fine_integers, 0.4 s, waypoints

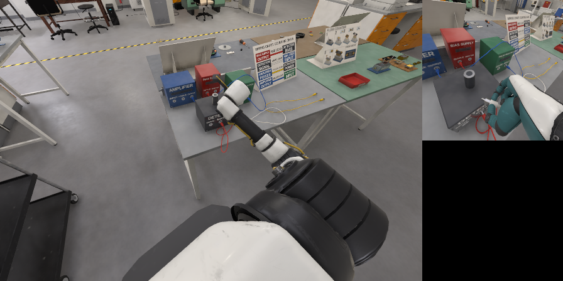R 483 -475 1034, 38 18 -91, 33 -94 -5, 2, tips 18 34 106, 18 56 108, 7 45 63, -10 43 56, -22 42 51. Base. Head -38 52. Camera 51 -52 1536, 48 -38 -79, -62 -79 0
48341,-47528,103350,-29180,-4752,-6266,175,1815,3397,10615,1842,5645,10826,670,4498,6272,-980,4263,5585,-2193,4188,5098,0,0,0,-6649,9075

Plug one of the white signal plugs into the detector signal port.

45619,-41893,96549,-30619,961,-6695,0,1906,4739,9872,2186,4196,9785,671,4471,6335,-1023,4205,5629,-2129,4105,5160,11,6,-4,-6640,9075
